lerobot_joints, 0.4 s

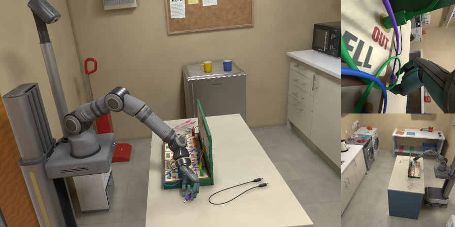R joints 26 56 7 80 101 -43 -110, 520 -311 17, -36 -39 -85, 74 -68 0, 16, tips 12 19 104, 12 60 105, 6 36 62. Torso joints 544. Base. Camera 466 -1264 756, 2 93 -37, 99 -5 -9
{"j1.pos": 26.2, "j2.pos": 56.2, "j3.pos": 6.6, "j4.pos": 80.2, "j5.pos": 100.5, "j6.pos": -42.7, "j7.pos": -109.9, "grip.pos": 20, "thumb_x.pos": 12.4, "thumb_y.pos": 19.4, "thumb_z.pos": 104.5, "index_x.pos": 12.5, "index_y.pos": 59.9, "index_z.pos": 105.4, "middle_x.pos": 5.7, "middle_y.pos": 36.2, "middle_z.pos": 62.1, "t1.pos": 543.9, "forward.pos": 0.0, "left.pos": 0.0, "turn_left.pos": 0.0}

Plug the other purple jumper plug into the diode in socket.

{"j1.pos": 26.0, "j2.pos": 56.7, "j3.pos": 6.4, "j4.pos": 79.9, "j5.pos": 100.2, "j6.pos": -42.5, "j7.pos": -109.3, "grip.pos": 19, "thumb_x.pos": 12.5, "thumb_y.pos": 22.2, "thumb_z.pos": 104.5, "index_x.pos": 12.4, "index_y.pos": 57.0, "index_z.pos": 105.4, "middle_x.pos": 5.7, "middle_y.pos": 36.2, "middle_z.pos": 62.0, "t1.pos": 543.9, "forward.pos": 0.0, "left.pos": 0.1, "turn_left.pos": 0.0}
